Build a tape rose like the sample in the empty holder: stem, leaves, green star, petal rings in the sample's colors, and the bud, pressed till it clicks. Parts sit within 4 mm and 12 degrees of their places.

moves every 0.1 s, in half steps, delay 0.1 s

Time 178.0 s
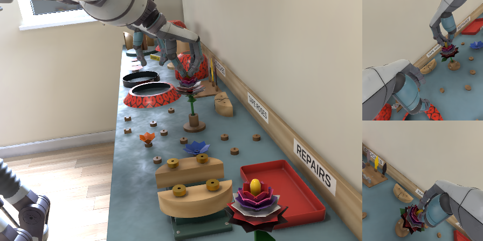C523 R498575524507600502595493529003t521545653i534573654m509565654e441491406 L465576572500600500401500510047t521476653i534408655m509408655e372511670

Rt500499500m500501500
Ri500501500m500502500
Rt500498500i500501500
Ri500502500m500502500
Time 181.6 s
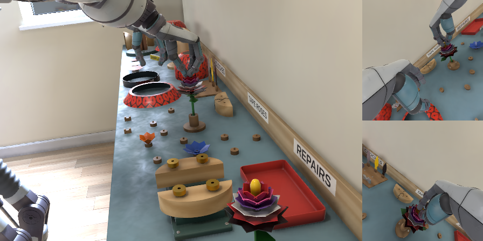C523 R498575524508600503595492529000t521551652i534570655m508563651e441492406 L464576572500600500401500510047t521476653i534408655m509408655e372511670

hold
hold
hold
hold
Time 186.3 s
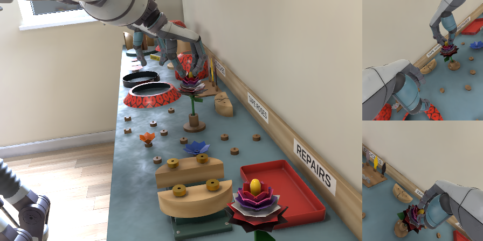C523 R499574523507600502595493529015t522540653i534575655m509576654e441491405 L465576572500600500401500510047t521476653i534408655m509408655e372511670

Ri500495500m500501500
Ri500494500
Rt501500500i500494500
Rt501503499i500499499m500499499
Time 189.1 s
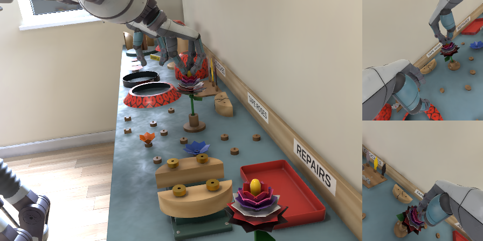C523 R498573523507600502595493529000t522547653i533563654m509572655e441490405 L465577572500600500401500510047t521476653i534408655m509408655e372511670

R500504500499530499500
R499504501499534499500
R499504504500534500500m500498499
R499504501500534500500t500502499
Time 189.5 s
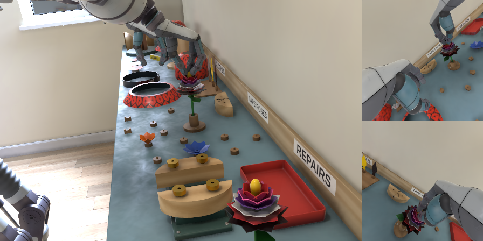C523 R498573523507600501599493512000t522547653i533563654m509572655e442492409 L465577572500600500401500510047t521476653i534408655m509408655e372511670

R497506503499532499500
R499502501499520499500t500501500i500502500
Rt500499500i500506500m499500500
Rt499497500i501508500m500501500
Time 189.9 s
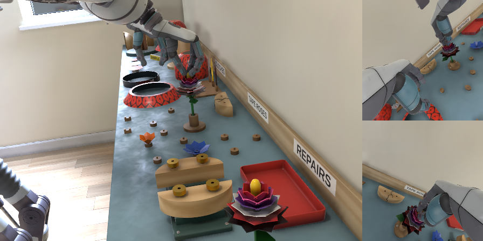C523 R498574524507600499599493491000t522547653i533563654m509571654e445493415 L465577572500600500401500510047t521476653i534408655m509408655e372511670

Ri501508500
hold
hold
hold
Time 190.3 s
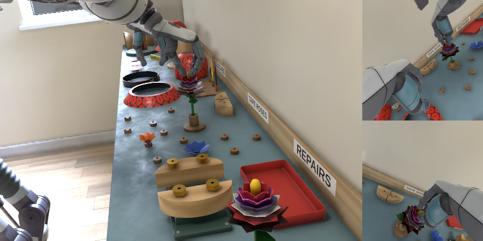C523 R498574523507600499599492491008t521544653i534572654m509572654e445493415 L465576572500600500401500510047t521476653i534408655m509408655e372511670

hold
R500492500e501486501
R500482500e500482500
R499476499499498501500
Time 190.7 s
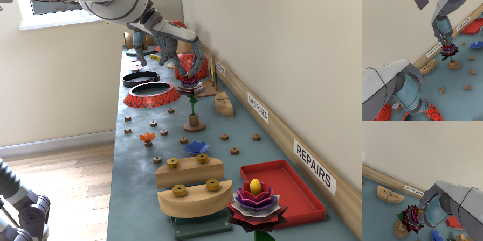C523 R498574524507600499599493491008t521544653i534573654m509572654e445492415 L465577572500600500401500510047t521476653i534408655m509408655e372511671

R499476490499496501500t500497500i500503500m500503500
R494482467501492501500t500493500i500506500m500507500
R488490439500486503500t500491500i500509500m500509500
R483502413500480503500t500489500i500510500m500510500
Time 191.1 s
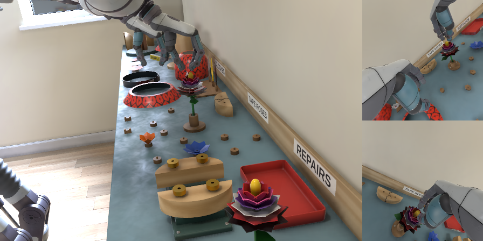C523 R497569521507600499600493494014t521541653i534575654m509575654e443489411 L465577573500600500401500510047t521476653i534408655m509408655e372511670

R478512399501476504500t500489500i500511500m500511500
R475516393500476506500t500489500i500511500m500511500
R474518395500476506500t500492500m500508500
R474518398501476504500e423496400
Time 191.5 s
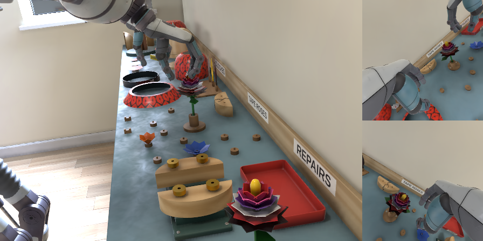C523 R493570500505600499599495511041t521528653i534589654m509589654e431489388 L465576572500600500401500510047t521476653i534408655m509408655e372511670

R471516398501476504500
R471514400500476506500
R472516405500478506500
R480512425500482503500
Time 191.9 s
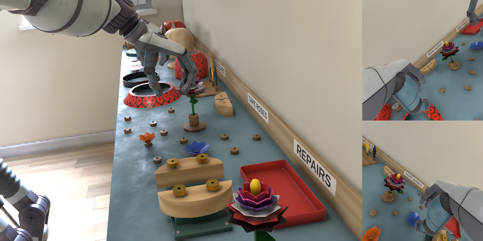C523 R486574478502600500596498529049t521523653i534593654m509593654e414489367 L465576572500600500401500510047t521476653i534408655m509408655e372511671

R485508447500488503500
R492504474500494503500
hold
R501500501
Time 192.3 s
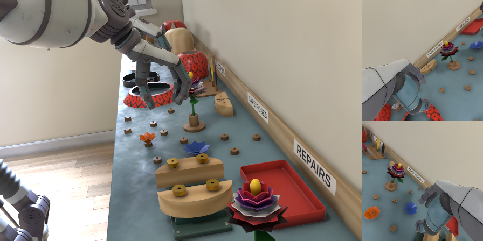C523 R483576465501600500592500539049t521523653i534593654m509593654e402489358 L464576572500600500401500510047t521476653i534408655m509408655e372511670

hold
R503500503t501501500m500498500
R507496519500504500500t501505500i499496500m500495500e521492516
R512494541499510499500t500508500i499493500m500492500
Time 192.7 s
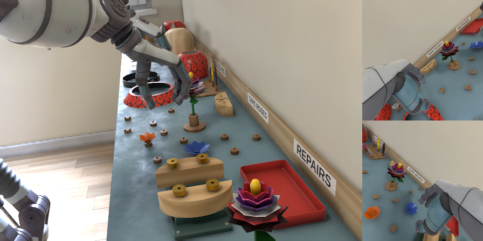C523 R483576466500600500592500539049t521523653i534593654m509593654e403489358 L465577572500600500401500510047t521476653i534408655m509408655e372511670

R519492568500516497500t500510500i500490500m500490500
R524492585500520497500t500509500i500490500m500489500
R527492594499522496500t500509500i500491500m500495500e581500581
R526490597500524494500t500501500i500496500m500495500e580498589
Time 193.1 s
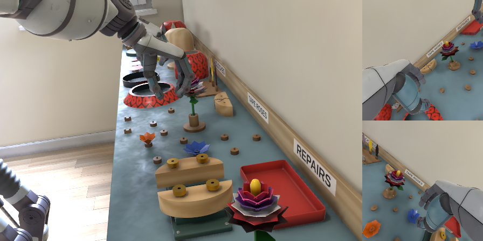C523 R487574479501600500596499528028t521534653i534582654m509581654e415489368 L465576572500600500401500510047t521476653i534408655m509408655e372511670

R526488597500524494500t500501500i500497500
R525486595500522497500t500502500
R528478592499522496500t500502500i500499500
R527478591500522494500t500499500
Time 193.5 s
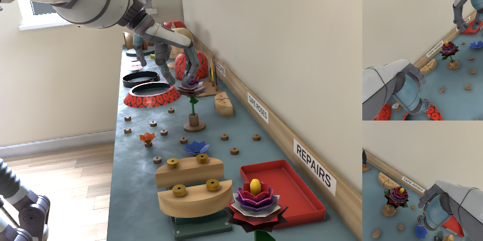C523 R493572500504600500599496511019t521537653i534577654m509577654e431489388 L465577572500600500401500510047t521476653i534408655m509408655e372511670

R524480591500522494500t500501500e552492603
R521484582500520497500t500502500m500499500
R515502555500514497500t500500501m500501500
R508524526500508497500t500499500i500501500m499500500
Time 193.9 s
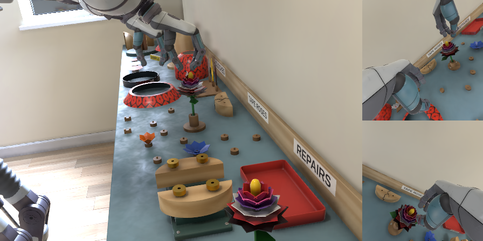C523 R498567519506600499600494494017t522539653i534577654m509576654e443488410 L465576572500600500401500510047t521476653i534408655m509408655e372511670

R503522506t500503499i500498500m500498499
Rt500501500i500500501m500501500
Rm500501500
hold
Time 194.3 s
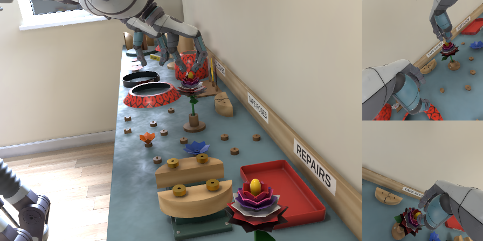C523 R500570523507600499599493491015t522540653i534576655m509576654e445490415 L465576572500600500401500510047t521476653i534408655m509408655e372511670

R499502501
R499510501i500500499
R499518501
R497520503
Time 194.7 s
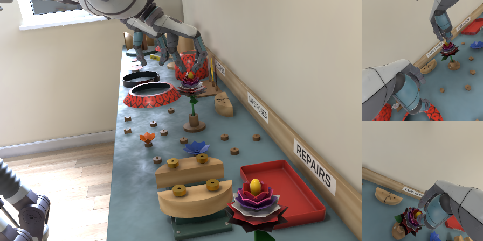C523 R499571523507600499599493491017t521539653i534577655m509577654e445491415 L465577573500600500401500510047t521476653i534408655m509408655e372511670

R497518503
hold
hold
R500500500t500502500m500499500
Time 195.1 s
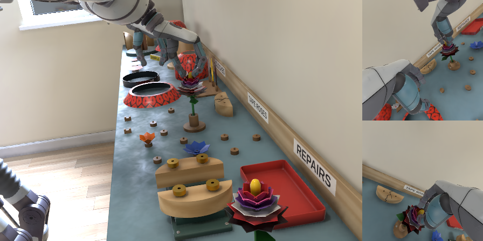C523 R499575523507600499599493491017t521539653i534577654m509577654e445493415 L465577572500600500401500510047t521476653i534408655m509408655e372511670

Rt500505500i500496500m500496500
hold
Rt500505500i500496500m500495500
Rt500504500i500496500m500495500
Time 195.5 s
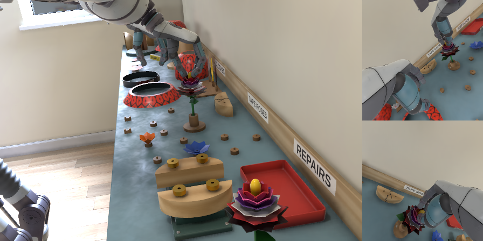C523 R499575523507600499599493491011t522543653i534574654m509574654e445493415 L465576572500600500401500510047t521476653i534408655m509408655e372511670

Rt500504500i500496500m500495500
Rt499500500i500496500m500498500
Rt500503499i500500499m500499499
Rt500505498i499500499m500499499
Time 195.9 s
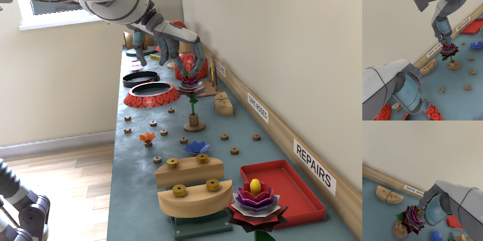C523 R499575523507600499599493491005t522544654i534570655m509570655e445493415 L465576572500600500401500510047t521476653i534408655m509408655e372511670

hold
hold
R499500501
R496498504
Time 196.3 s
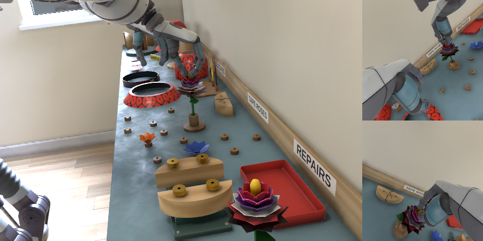C523 R499575523507600499599493491004t521546653i533572654m509570654e445493415 L465577572500600500401500510047t521476653i534408655m509408655e372511670

R494498506
R496498504
Ri500498500
hold
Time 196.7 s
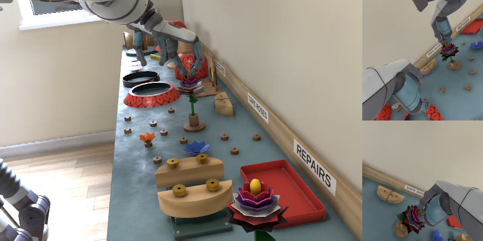C523 R498575524507600499599493491003t521547653i533572654m509570654e445493416 L465577572500600500401500510047t521476653i534408655m509408655e372511670

hold
Rm500498499
Rt500501500i500499500m500499500
Ri500499500
Rt500499500i500501500m500501500
hold
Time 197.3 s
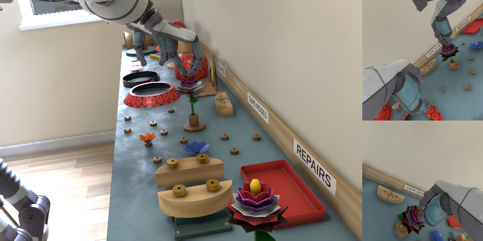C523 R498574524507600499599493491003t521547653i533571655m509569654e445493416 L465576572500600500401500510047t521476653i534408655m509408655e372511670

R499500501i500501500m500502500
R499492501i500501500
R500482500501498501500
R500474497t500499500m500501500
R499476490500498500500t500497500i500501500m500502500
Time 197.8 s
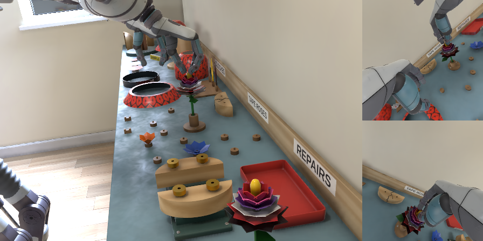C523 R498572524507600500599493491005t521546653i533572654m509571654e445492416 L465577572500600500401500510047t521476653i534408655m509408655e372511670

R495482466499492501500t500493500i500505500m500506500
R490490440500484503500t500490500i500508500m500509500
R483502413500480503500t500489500i500510500m500511500
R479514398501478504500t500488500i500511500m500511500
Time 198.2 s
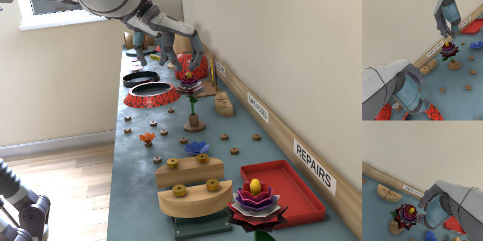C523 R496569515506600500600494500020t521538653i533578654m509579654e441489407 L465577573500600500401500510047t521476653i534408655m509408655e372511671

R475518393501476504500t500489500i500511500m500511500e434498386
R474518395500474506500t500490500i500510500m500509500
R474516398500474506500i500506500
R472514399500476506500
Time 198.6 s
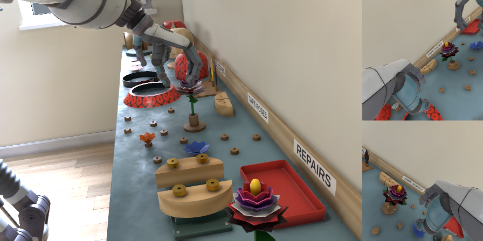C523 R490572492503600500598497518046t521525653i533592654m509592654e428489383 L465577572500600500401500510047t521476653i534408655m509408655e372511670

R469514399500476503500e415498412
R472514405500478503500e417496422
R479512423501482504500e432498441
R485508447501488504500
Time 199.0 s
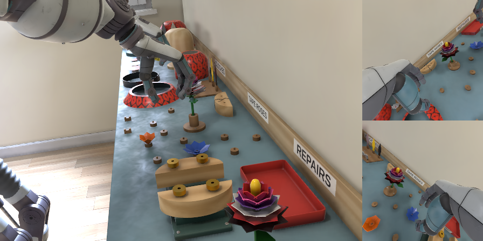C523 R484575471501600500594499535049t521523653i533593654m509593654e409489363 L465576572500600500401500510047t521476653i534408655m509408655e372511671

R492508474500494503500
R500500494
hold
hold
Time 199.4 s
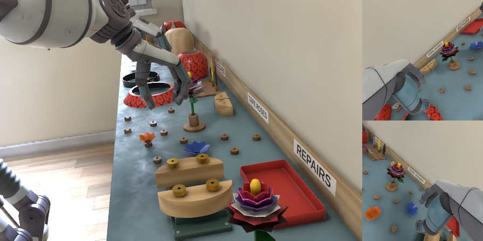C523 R483576466500600501592500539049t521523653i533593654m509593654e402489358 L465576573500600500401500510047t521476653i534408655m509408655e372511671

hold
hold
hold
hold
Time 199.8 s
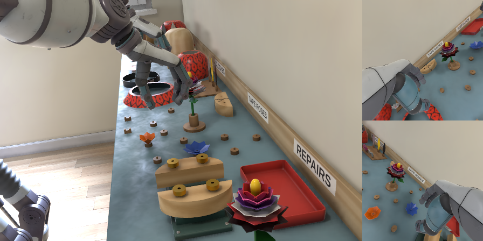C523 R483576466500600500592500539049t521523653i533593654m509593654e403489358 L465576572500600500401500510047t521476653i534408655m509408655e372511671

hold
hold
hold
hold
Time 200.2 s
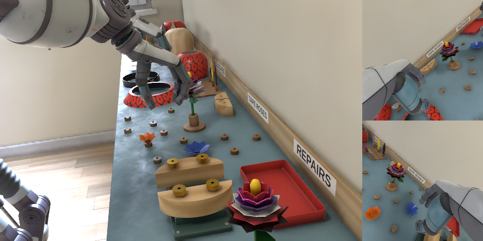C523 R483576466500600500592500539049t521523653i533593654m509593654e403489358 L465577572500600500401500510047t521476653i534408655m509408655e372511671

hold
hold
hold
hold
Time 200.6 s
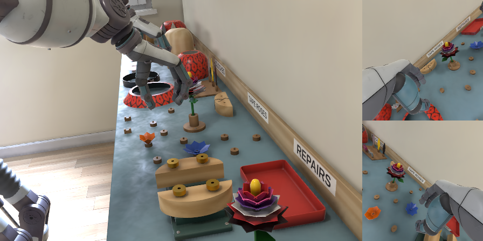C523 R483576466500600500592500539049t521523653i533593654m509593654e403489358 L465576572500600500401500510047t521476653i534408655m509408655e372511671

done
